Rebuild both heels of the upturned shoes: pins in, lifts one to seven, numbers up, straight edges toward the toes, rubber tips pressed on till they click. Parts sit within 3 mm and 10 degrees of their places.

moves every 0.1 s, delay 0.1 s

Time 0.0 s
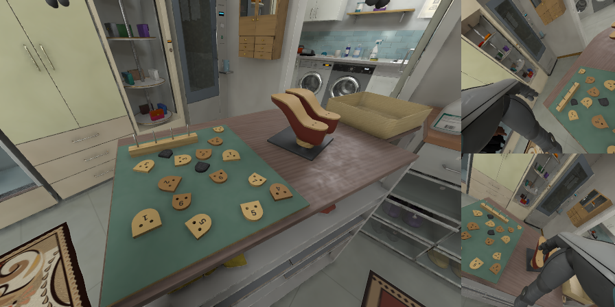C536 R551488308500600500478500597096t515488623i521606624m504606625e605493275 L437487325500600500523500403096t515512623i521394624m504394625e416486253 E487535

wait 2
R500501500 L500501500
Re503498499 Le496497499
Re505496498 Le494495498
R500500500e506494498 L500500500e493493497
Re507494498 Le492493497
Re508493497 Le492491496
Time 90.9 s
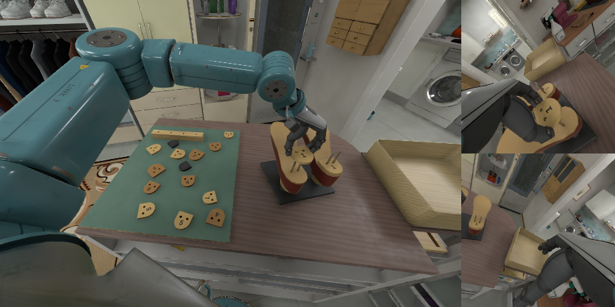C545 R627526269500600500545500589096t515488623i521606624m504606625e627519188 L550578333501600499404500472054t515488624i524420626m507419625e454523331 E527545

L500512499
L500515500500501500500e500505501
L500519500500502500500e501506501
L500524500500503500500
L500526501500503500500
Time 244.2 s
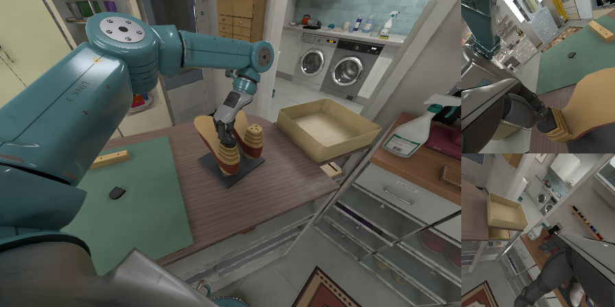C545 R627526269500600500545500589096t515488623i521606624m504606625e627519189 L498578348500600501560499580000t515457624i524451625m505452624e458519330 E527545

L499518499
hold
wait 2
L499515499t502487495i498505498
L499512500t501496498i500497500m501496500
L499506500t500514501i502483502m501483501
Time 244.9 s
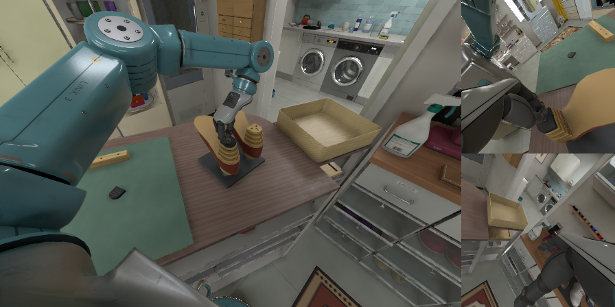C545 R627526269500600500545500589096t515488623i521606624m504606625e627519189 L498578348500600501560499580000t515458623i523451624m506449624e458519330 E527545

L498499500t500526501i502474502m501472502
L498493500t500529501i501475501m500477501
L497489499t500524499i499480499m500482499
L487489497500497500500t500508499i499491499m500493499
L475494495500493500500t500501500i500496500m500498500e470490499
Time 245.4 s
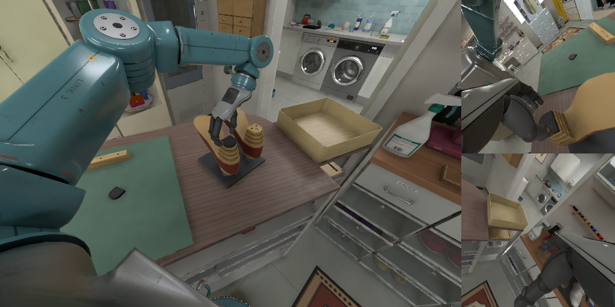C545 R627526268500600500545500589096t515488623i521606624m504606625e626519188 L496575347500600500559500581053t515488624i524421625m506420625e455517329 E527545

L461503493500484500500t500497501
L451512491500475500500i500501500
L446518489499470500500
L446521489499468500500e434510487
L447524489499467500500e433516480
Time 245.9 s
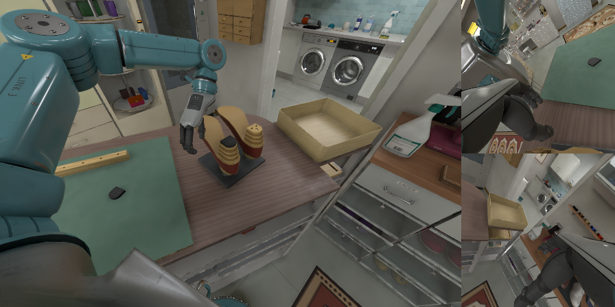C545 R627526268500600500545500589096t515488623i521606624m504606625e627519188 L469582342500600500512500599049t515485625i524421625m506421625e424519326 E527545

L448525489500467500500e434525475
L447525489500468500500
L447526489499468500500
L447527489499468500500
L448527490500468500500
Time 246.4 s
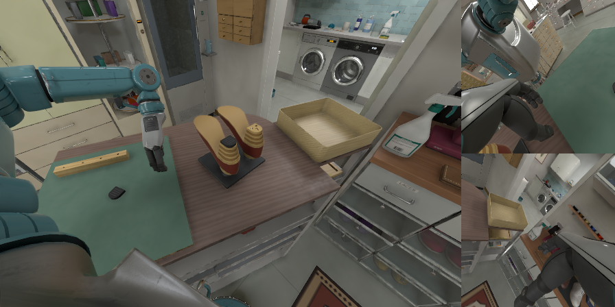C545 R627526268500600500545500589096t515488623i521606624m504606625e627519188 L443594336500600500460500592049t515485625i524421625m506421625e393533309 E527545

L448527490500467501500
L448527489500467501500
L449528489500468500500
L451527490500470500500
L456525491500475500500
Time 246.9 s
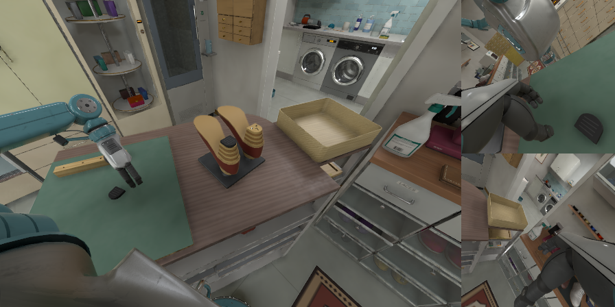C545 R627526268500600500545500589096t515488623i521606624m504606625e627519188 L416609331501600500415500553049t515485625i524421625m506421625e377548282 E527545

L463521492500482501500
L475515495500491501500
L485509498500497500500
L493505499500499500500
hold
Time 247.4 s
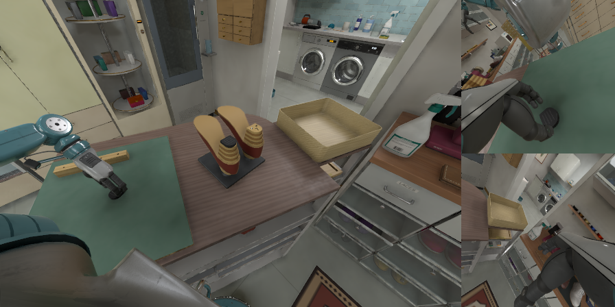C545 R627526268500600500545500589096t515488623i521606624m504606625e627519188 L404616328500600500407500538049t515485625i524421625m506421625e375551274 E527545

L500500500
hold
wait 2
L501505501t500497500i500501500m500501500
L501511502t501489499i499505500m500505499
L501513502t500497500i500502500m500502500
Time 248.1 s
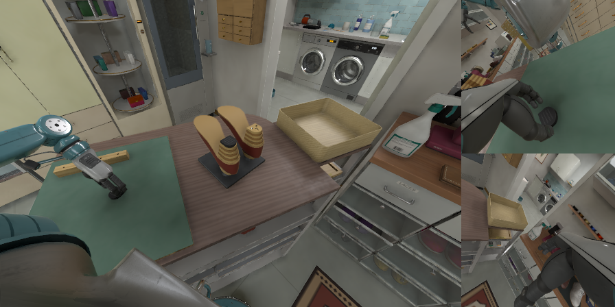C545 R627526268500600500545500589096t515488623i521606624m504606625e627519188 L404618329500600500407500538044t515482624i524423625m506423625e375550275 E527545

L500512501t500502500
L500507500
Li500499500m500499500
Lt499504500
hold
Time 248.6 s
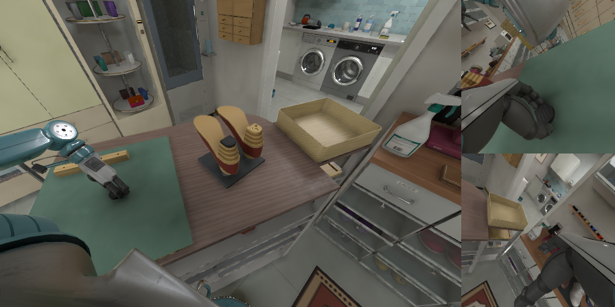C545 R627526268500600500545500589096t515488623i521606624m504606625e627519188 L405620329500600500407500538043t516481624i524424625m506423625e375550276 E527545

Lt499499500i500502500m500502500
L499502500t499497500i500504500m500504500
Lm500504500
L500501500t500496500i500505500m500504500
Lt499500500m500499500
Li500505500m500499500
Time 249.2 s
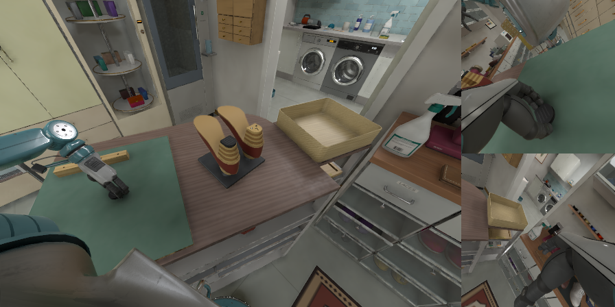C545 R627526268500600500545500589096t515488623i521606624m504606625e627519188 L405620329500600500407500538039t516481624i524427625m506427625e375550276 E527545

Li500505500
L499502500t500496500i500501500m500502500
Lt501491499i499502499m500504499
Lt501488498i499504499m500505499
Li499505499
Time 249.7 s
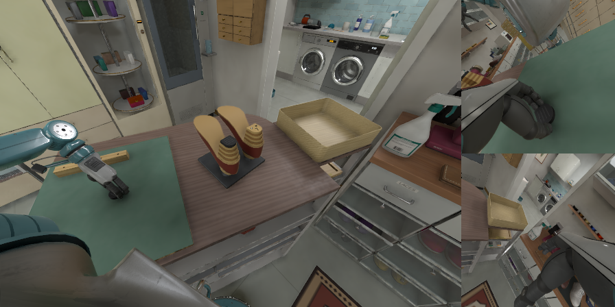C545 R627526268500600500545500589096t515488623i521606624m504606625e627519188 L405620329500600500407500538038t515480624i524428625m506428625e375550276 E527545

L500501499t501489498i500506499m500505499
L500497499
L500490500
L503479501500499500500
L508470503500498500500
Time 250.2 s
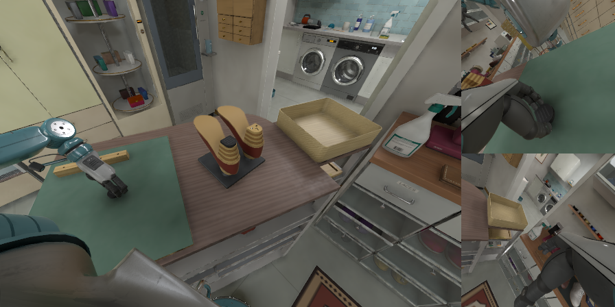C545 R627526268500600500545500589096t515488623i521606624m504606625e627519188 L405614329500600500407500537036t515479624i524428625m507428625e375550275 E527545

L517462506500493500500
L527458510500489500500
L536459514500486500500
L543462516500484500500e503498512
L547467517499483500500
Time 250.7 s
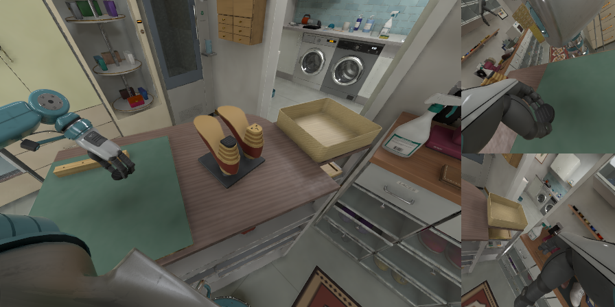C545 R627526268500600500545500589096t515488623i521606624m504606625e627519188 L420595335499600500402499518036t515479624i524428625m507428625e375548276 E527545

L549471518500483499500
L550474519500483499500
L552476520500483499500
L553479520500483499500
L553481520500483499500
